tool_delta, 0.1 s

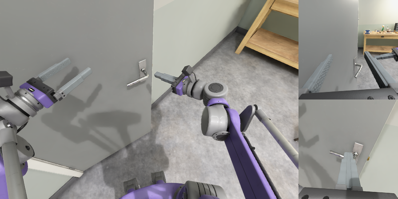R 36 434 403, -72 28 63, 64 -8 77, 0. L -218 299 310, 51 7 86, 86 -5 -51, 80. Camera 1550, 0 84 54, 100 0 0

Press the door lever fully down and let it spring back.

R502468543499494504501 L500500500
